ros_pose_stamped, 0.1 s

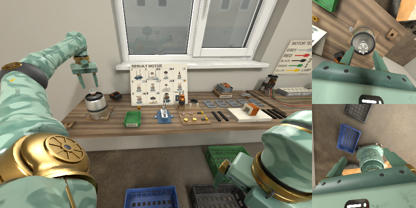R 411 13 123, 1 0 -100, 0 -100 0, 110. L 296 757 208, -2 0 -100, -95 31 1, 55. Base. Head 50 32. Camera 199 69 453, 54 65 -53, 77 -64 0
right_pose: {position: {x: 0.4112, y: 0.0131, z: 0.1230}, orientation: {x: -1.000, y: -0.001, z: -0.004, w: 0.000}}
right_gripper: {position: 0.1100}
left_pose: {position: {x: 0.2960, y: 0.7567, z: 0.2078}, orientation: {x: 0.587, y: -0.809, z: -0.005, w: 0.006}}
left_gripper: {position: 0.0550}
base: {forward: 0.0000, left: 0.0000, turn_left: 0.000}
head: {pan: 0.873, tilt: 0.558}

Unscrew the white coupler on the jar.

right_pose: {position: {x: 0.4108, y: 0.0131, z: 0.1229}, orientation: {x: -1.000, y: -0.001, z: -0.005, w: 0.000}}
left_pose: {position: {x: 0.2998, y: 0.7594, z: 0.1922}, orientation: {x: 0.591, y: -0.807, z: -0.005, w: 0.006}}
left_gripper: {position: 0.0470}
base: {forward: 0.0001, left: 0.0000, turn_left: 0.000}
